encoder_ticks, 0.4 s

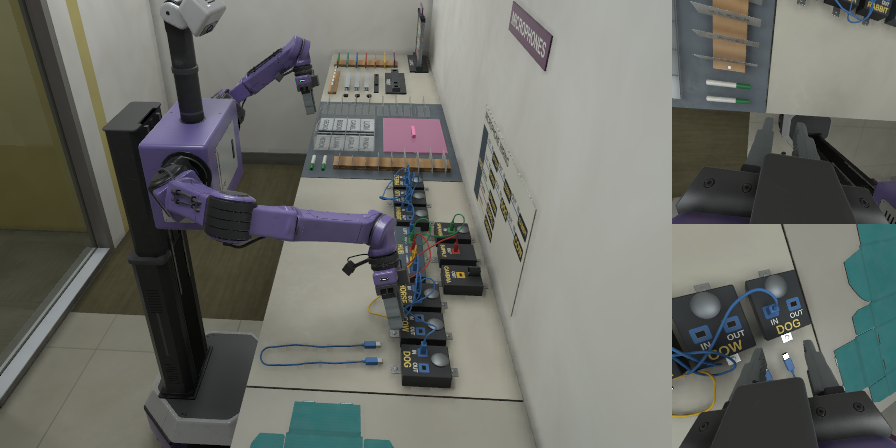R joints 117 52 47 93 -79 -85 73, 589 -402 114, 25 -40 -88, -16 -92 37, 50. L joints 132 117 83 119 -19 -148 67, 310 490 263, 20 -22 -96, -6 -98 21, 28. Torso joints 726. Base. Camera 505 -1312 951, -5 84 -54, 100 6 0
3374,2638,2587,3103,1146,1085,2876,50,3550,3377,2989,3398,1837,365,2807,28,726,0,0,2048

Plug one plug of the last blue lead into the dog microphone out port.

3384,2760,2608,3201,1041,1161,2417,50,3551,3377,2988,3398,1836,365,2807,28,726,0,0,2048
